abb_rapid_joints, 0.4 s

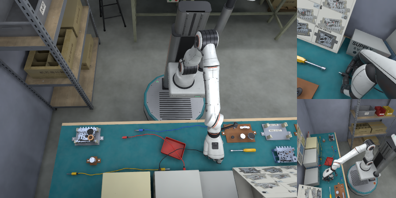R joints -8 9 116 11 23 -3, 628 146 -2, -5 27 -96, 100 -5 -7, 1, tips 24 50 155, 25 83 156, 9 61 105, -14 57 94, -30 56 84. Torso joints 304. Base. Camera 840 -290 1164, -44 1 -90, 0 100 1
MoveAbsJ [-8.2,8.9,116.3,10.8,23.3,-3.0], vmax, fine, tool0;
g_MoveTo 0.8;
Set_thumb [24.2,50.0,154.9];
Set_index [25.5,83.0,156.4];
Set_middle [8.8,61.2,105.1];
Set_ring [-14.0,57.1,93.9];
Set_little [-30.1,55.5,84.5];
Set_torso [303.8];
Set_base [0.0,0.0,0.0];

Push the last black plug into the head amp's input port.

MoveAbsJ [-8.0,8.2,115.8,9.2,25.2,-2.1], vmax, fine, tool0;
g_MoveTo 0.0;
Set_thumb [25.2,54.7,153.2];
Set_index [26.5,78.0,154.9];
Set_middle [8.9,62.2,102.5];
Set_ring [-14.0,57.6,91.3];
Set_little [-30.2,55.5,82.0];
Set_base [0.1,0.0,0.0];
